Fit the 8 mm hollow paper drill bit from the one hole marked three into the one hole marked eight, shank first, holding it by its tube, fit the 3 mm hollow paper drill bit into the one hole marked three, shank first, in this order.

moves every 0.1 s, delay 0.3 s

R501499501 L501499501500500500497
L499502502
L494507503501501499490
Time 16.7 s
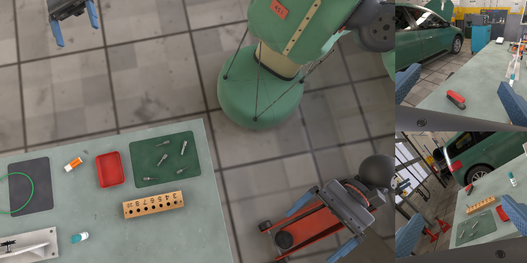C578 R420687358530507405410535474110e435751512 L561671228422507437440522577110e722710267

L486516506503502498500
L478526509505502497491
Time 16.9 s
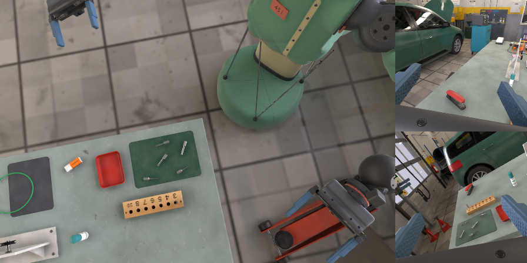C578 R420687358530507405410535474110e435751512 L561671228422507437440522577110e722710267

L472533512506503496500
R501498501 L468537513506503496491
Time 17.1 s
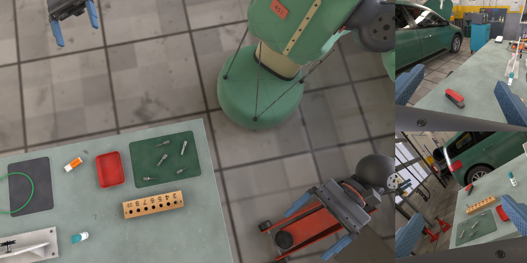C578 R420687358530507405410535474110e435751512 L559673229422509438441521578100e721711266

L467538514506503496500
L468538514506504496491
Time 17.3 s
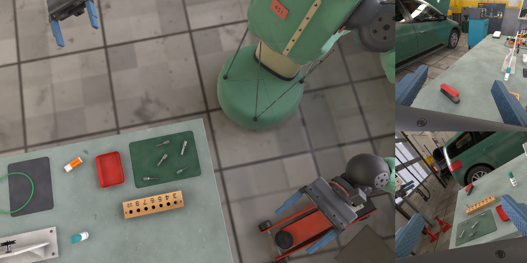C578 R420687358530507405410535474110e435751512 L554680231421513440442520579091e717714263

R502498501 L468539514507504495500
L468539514507504495491
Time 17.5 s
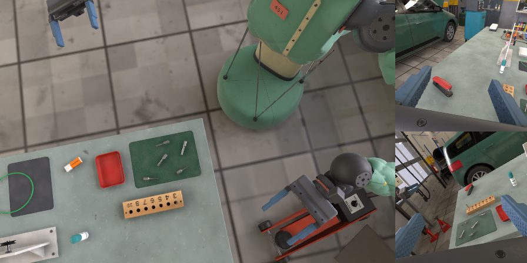C578 R420687358530507405410535474110e435751512 L547688234420518442445518582082e710719259

L467539514507503496500
L467539514506503496492
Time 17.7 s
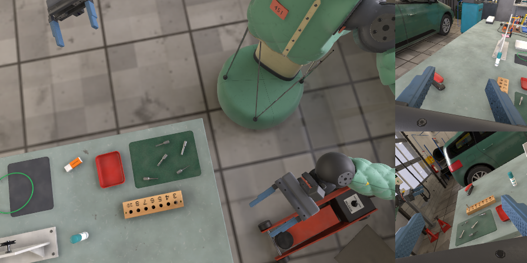C578 R420687358530507405410535474110e435751512 L540696237419523446448516584073e704724257

L468538514506504495500
L468538514507504495491
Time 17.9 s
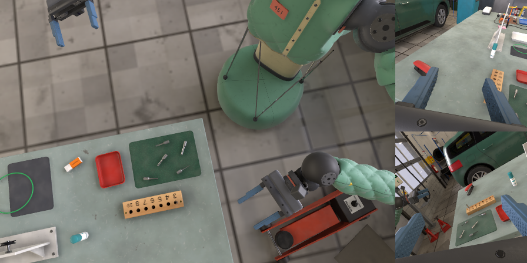C578 R420687358530507405410535474110e435750512 L532705239419529449451513586064e697729254

L469538514507504496500
L469538513506503496491e465526497
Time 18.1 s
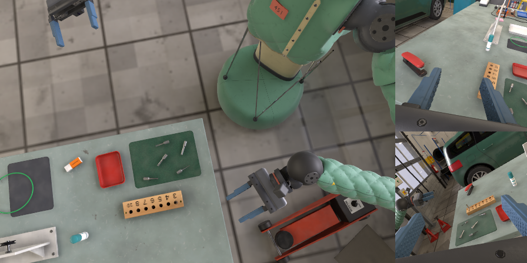C578 R420687358530507405410535474110e435750512 L525713242419533452453511588056e690734252

L469538513506503496500
L468538513507503496496
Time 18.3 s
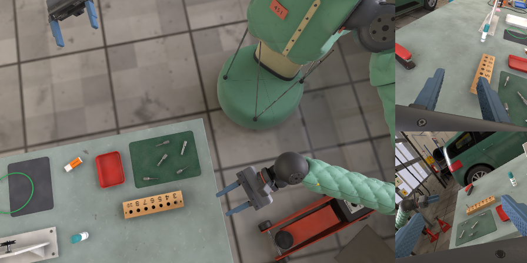C578 R420687358530507405410535474110e435750512 L518722245419538457456508589047e683738250

L470535511506503496500
L474531506504503497500
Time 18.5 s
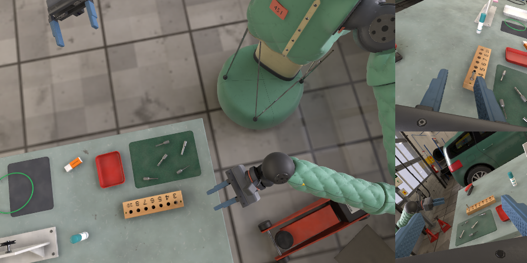C578 R420687358530507405410535474110e435750512 L511730248419543460458505591038e676743250

L477527501
L481523497
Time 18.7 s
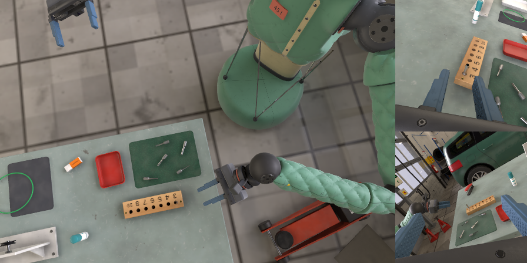C578 R420687358530507405410535474110e435750512 L504738250419547464460502592034e668748250

L486516495501500500500
L491510496
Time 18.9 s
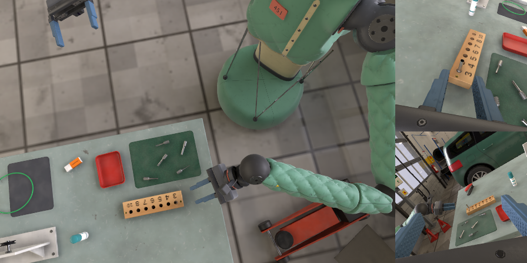C578 R420687358530507405410535474110e435750512 L498745251420550467462500593034e663751250

L496504499500500500500
L500501499
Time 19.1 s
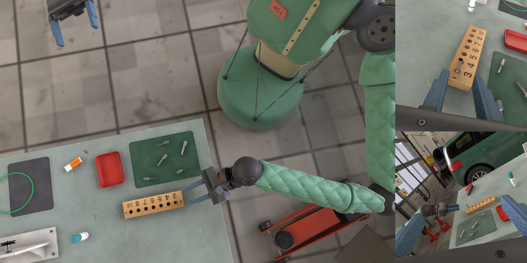C578 R420687358530507405410535474110e435750512 L494750250420550467462500593034e659754250

hold
hold
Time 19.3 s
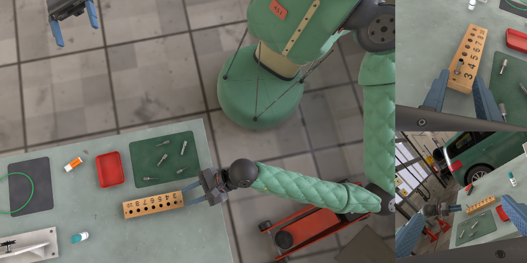C578 R420687358530507405410535474110e435750512 L492752250420550468462499593034e657755250

hold
hold
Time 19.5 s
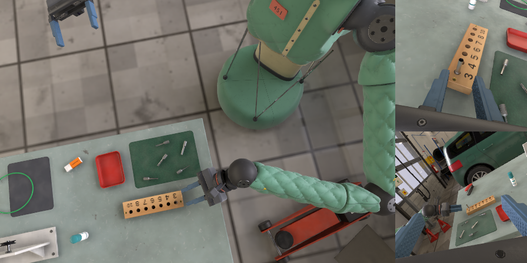C578 R420687358530507405410535474110e435750512 L492752250420550468462500593034e657755250

hold
L503497500
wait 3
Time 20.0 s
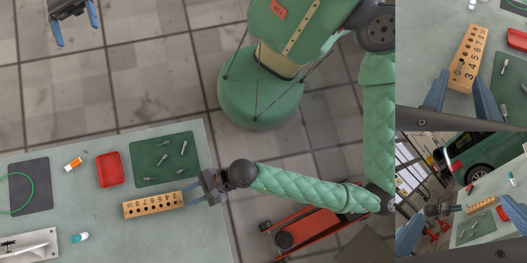C578 R420687358530507405410535474110e435750512 L492752250420550468462500593034e657755250

L498500499
L495502498
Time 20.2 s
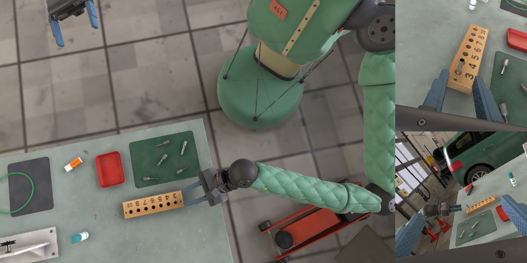C578 R420687358530507405410535474110e435750512 L492752249420550467462500593034e658755250

L491506495e488507502
L487508493e485509503
L486508493
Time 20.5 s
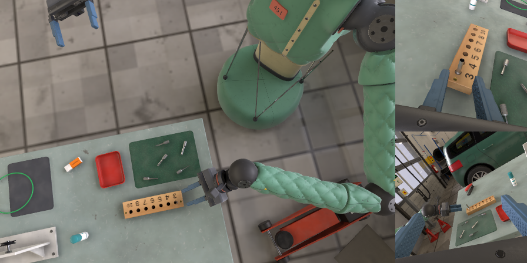C578 R420687358530507405410535474110e435750512 L492752249420550467462500593034e657755250

L488507495
L491506496
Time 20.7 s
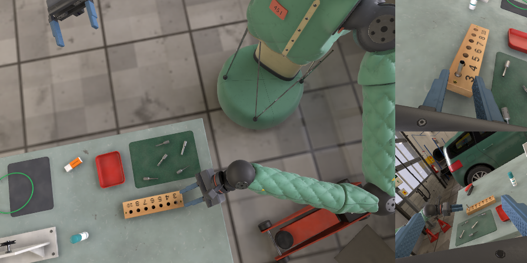C578 R420687358530507405410535474110e435750512 L490753248420550467462500593034e655756251

L492504497
L495502497
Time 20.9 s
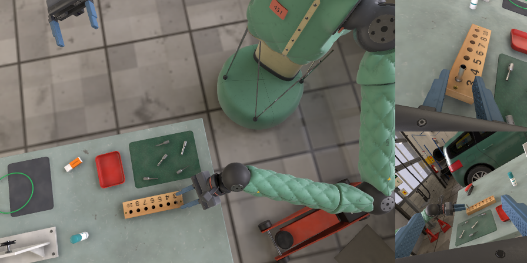C578 R420687358530507405410535474110e435750512 L486755247420550468462500593034e652757251

L497501498
hold
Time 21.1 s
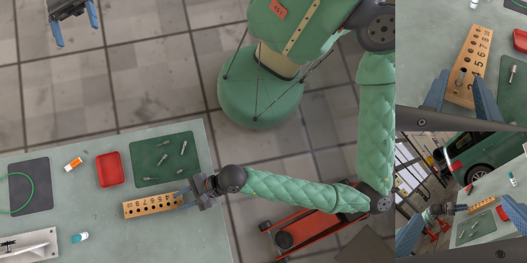C578 R420687358530507405410535474110e435750512 L484757246420550468462500593034e651758251

hold
L502498500500500500466
